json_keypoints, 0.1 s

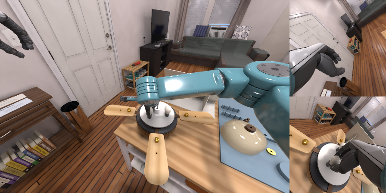R 505 -26 186, 1 1 -100, 95 -31 1, 26, tips 15 25 124, 22 67 126, 4 65 125. L 507 388 466, 34 1 -94, -94 -5 -34, 26, tips 15 -26 124, 21 -68 125, 5 -68 125. Base. Head 0 39. Camera 174 0 543, 78 0 -63, 0 -100 0
{"right": {"points": [503.8, -27.0, 305.6, 483.2, -19.1, 185.5, 526.5, -33.3, 185.7], "thumb": [15.0, 25.2, 124.3], "index": [21.5, 67.0, 125.6], "middle": [4.0, 64.8, 124.7]}, "left": {"points": [465.5, 386.5, 579.1, 485.0, 386.8, 458.5, 528.5, 389.0, 474.4], "thumb": [15.1, -26.3, 124.2], "index": [21.4, -67.6, 125.0], "middle": [4.6, -67.9, 125.3]}, "base": [0.0, 0.0, 0.000], "head": [0.000, 0.681]}

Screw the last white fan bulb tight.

{"right": {"points": [504.8, -24.9, 307.1, 490.5, -19.3, 187.1, 520.1, -29.0, 187.1], "thumb": [15.5, 29.7, 123.3], "index": [21.0, 64.5, 124.6], "middle": [3.9, 64.3, 124.2]}, "left": {"points": [465.7, 386.9, 578.9, 485.2, 387.1, 458.2, 528.5, 389.4, 474.1], "thumb": [14.9, -26.1, 124.2], "index": [21.4, -68.2, 125.0], "middle": [4.5, -67.4, 125.2]}, "head": [-0.001, 0.682]}
